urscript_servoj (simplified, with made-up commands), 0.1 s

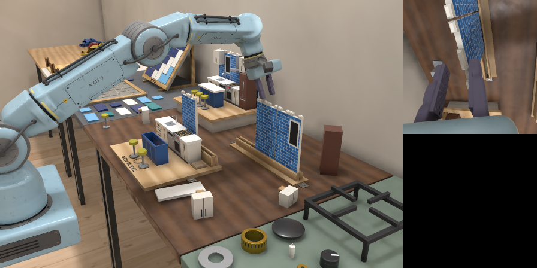R joints -1 58 7 39 -49 90 -107, 782 -12 236, 17 -25 -95, -99 0 -17, 26. Torso joints 583. Base. Camera 88 -907 568, 44 82 -38, 88 -48 -2
servoj([-0.0141, 1.0121, 0.1254, 0.6749, -0.8512, 1.5736, -1.8686])
rq_move(164)
set_torso([0.583])
set_base([0.000, 0.000, 0.0000])

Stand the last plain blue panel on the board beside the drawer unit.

servoj([-0.0159, 1.0242, 0.1273, 0.6839, -0.8466, 1.5497, -1.8491])
set_base([0.000, 0.000, 0.0001])
